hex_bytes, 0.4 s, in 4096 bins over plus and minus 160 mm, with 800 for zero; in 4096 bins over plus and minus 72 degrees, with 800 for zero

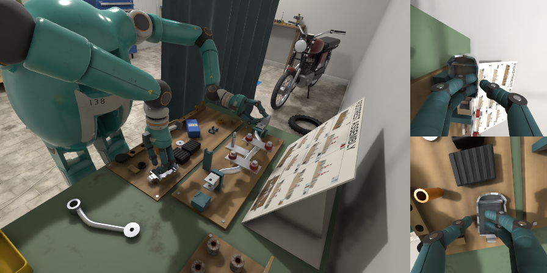R -98 475 507, 0 100 -1, 73 0 -68, 21, tips 0 -20 145, 12 19 146, -12 18 147. L 266 417 757, 83 11 -55, 7 -99 -8, 5, tips 0 10 145, 12 -12 146, -12 -11 147. Base. Camera 1346, 5 57 82, 100 -9 0

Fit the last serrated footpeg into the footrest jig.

7FC800822800800800EEF8008407FF8007C38008007B58018077FC6C4800800800CA280089180880078D808800788801800800800
